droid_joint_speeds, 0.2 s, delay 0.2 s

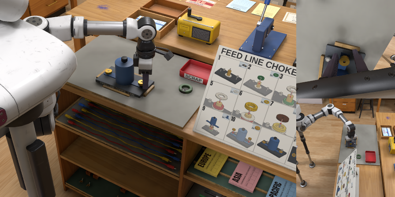R joints -52 98 91 102 83 87 6, 750 7 53, 1 0 -100, -83 -56 -1, 37. Torso joints 476. Base. Camera -224 -704 929, 64 46 -62, 59 -80 2

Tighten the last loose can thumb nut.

[-0.08, 0.01, -0.01, 0.19, 0.00, -0.02, -0.11, 0.68, 0.000, -0.001, -0.001, 0.00]
